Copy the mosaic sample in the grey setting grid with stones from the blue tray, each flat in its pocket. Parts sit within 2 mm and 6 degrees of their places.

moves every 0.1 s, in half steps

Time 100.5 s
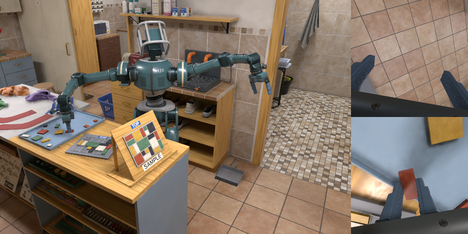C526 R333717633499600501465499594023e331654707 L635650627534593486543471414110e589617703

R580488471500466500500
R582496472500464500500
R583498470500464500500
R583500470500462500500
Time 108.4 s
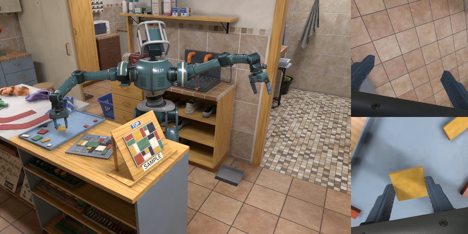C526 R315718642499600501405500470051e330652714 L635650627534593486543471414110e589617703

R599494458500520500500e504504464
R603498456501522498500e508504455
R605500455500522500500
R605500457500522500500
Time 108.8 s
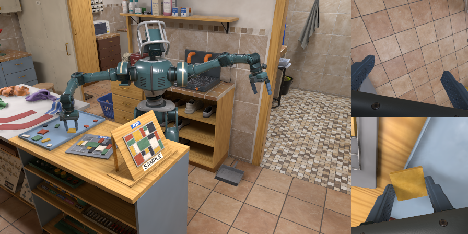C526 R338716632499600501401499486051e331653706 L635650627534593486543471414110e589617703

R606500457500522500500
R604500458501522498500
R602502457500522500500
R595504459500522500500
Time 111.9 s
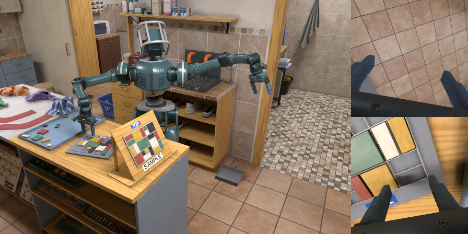C526 R363718624499600501409498542062e336657694 L635650627534593486543471414110e589617703

R407500560500536500500
R402500562500536500500
R405500561500536500503
R401500564500538500500
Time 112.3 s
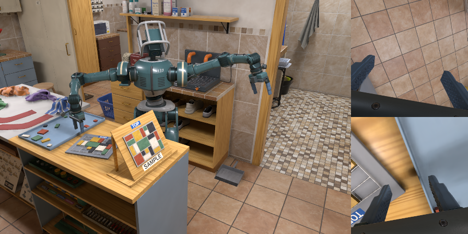C526 R346718636499600501421499561062e330653710 L635650627533593486543471414110e589617703

R402500562500536500503
R403500560500536500500
R403502560502536501500
R401502564502538501500
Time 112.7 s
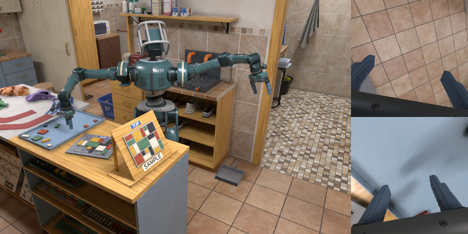C526 R326718649499600501440499580065e329648723 L635650627533593486543471414110e589617703

R405500561500536500500
R408500558500536500500
R415504553500536500500e501494527
R430508545500536500500e500502518
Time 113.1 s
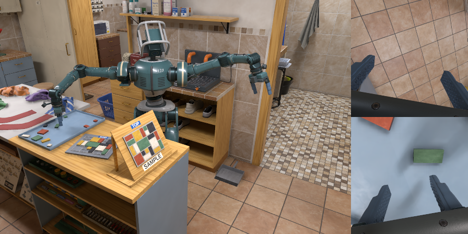C526 R304718663500600501466499594065e329645731 L635650627534593486543471414110e589617703

R444508533500534500500
R462508524500528500500
R478508514500518500500
R490506506502510501500
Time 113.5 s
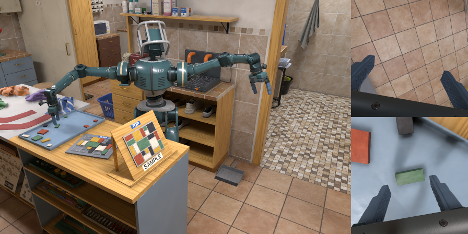C526 R295720668500600501486499599065e329645732 L635650627534593486543471414110e589617703

R496502503
hold
hold
R502512496
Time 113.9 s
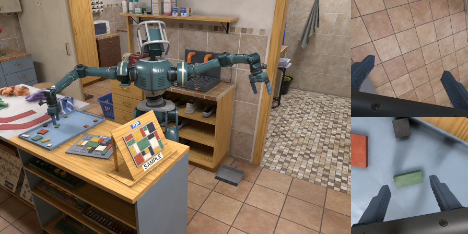C526 R295720669500600502487498599065e329645732 L635650627534593486543471414110e589617703

R502524496
R502526496
R500520500
R500512500
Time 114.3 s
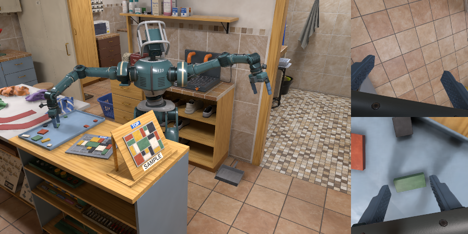C526 R295724668500600502487498599065e329646730 L635650627534593486543471414110e589617703

R500508500
hold
hold
R500500500497500501481
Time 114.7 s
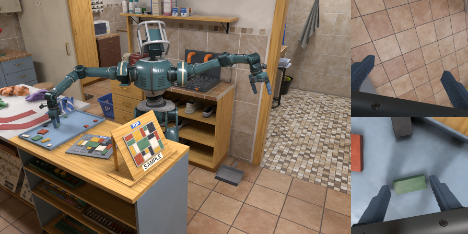C526 R295726668500600502487498599065e329646730 L635650627534593486543471414110e589617703

hold
R500500500500500500500
hold
hold
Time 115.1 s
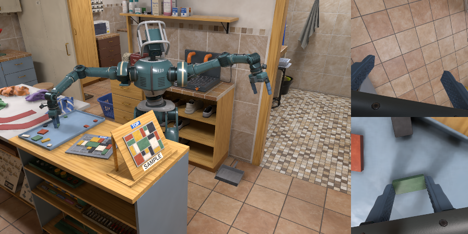C526 R295726668499600501487499599051e329646730 L635650627534593486543471414110e589617703

hold
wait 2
R500492500
R503484499
R510472494
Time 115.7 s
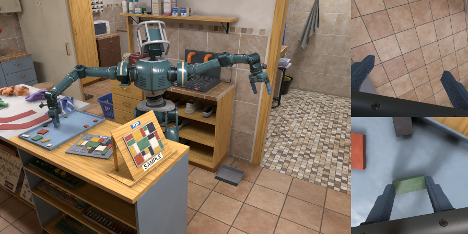C526 R296724668500600501487499599051e329646731 L635650627534593486543471414110e589617703

R519464487500498500500
R535462472500490500500
R552468460500480500500
R567482448500470500500
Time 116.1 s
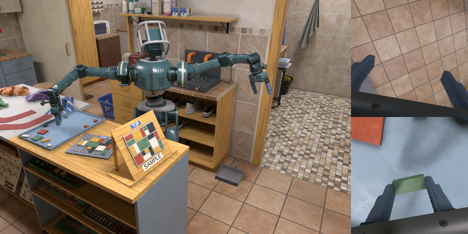C526 R304717661499600501477499597051e329645731 L635650627534593486543471414110e589617703

R574492442500466500500
R579496440501464498500
R578498442501462498500
R577500441500464500500
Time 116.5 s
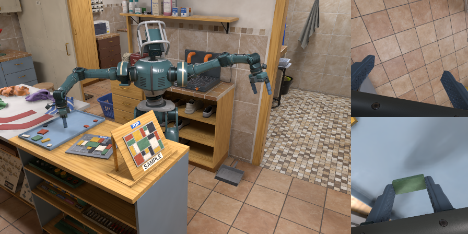C526 R320716649500600501453499588051e329648723 L635650627534593486543471414110e589617703

R577500441500464500500
R577500441500464500500
R577500441498462499500
R577500439498462499500
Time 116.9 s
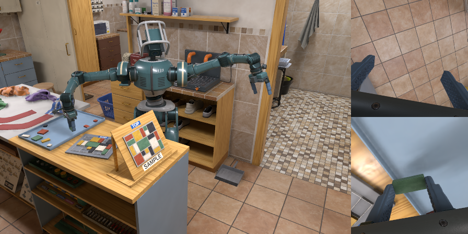C526 R336716637499600501431499572051e330652712 L635650627534593486543471414110e589617703

R577500441500464500500
R578500442500464500500e518514433
R574500442500464500500e522506431
R570502445500464500500e524508434
